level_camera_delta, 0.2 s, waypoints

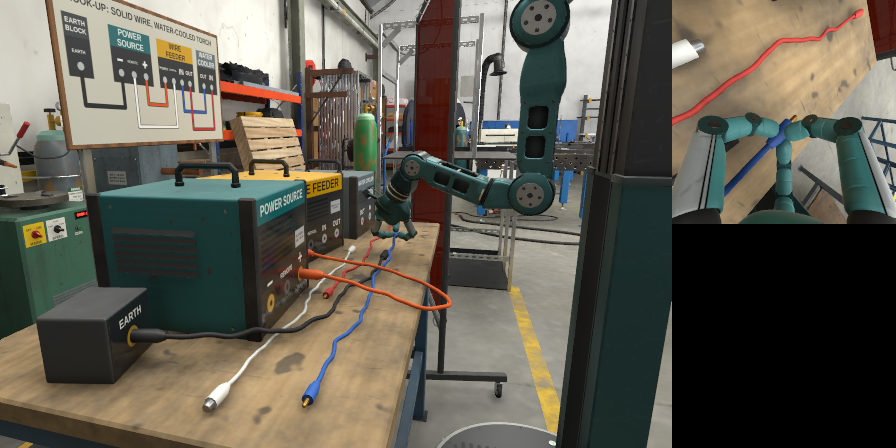R 166 291 1170, 16 78 60, 94 -31 16, 12, tips 0 -16 137, 8 5 134, -15 9 137. Base. Camera 344, 0 22 98, 100 1 0

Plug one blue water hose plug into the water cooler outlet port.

R500500500500499500488t500506496i500500501m509493492 B500500500
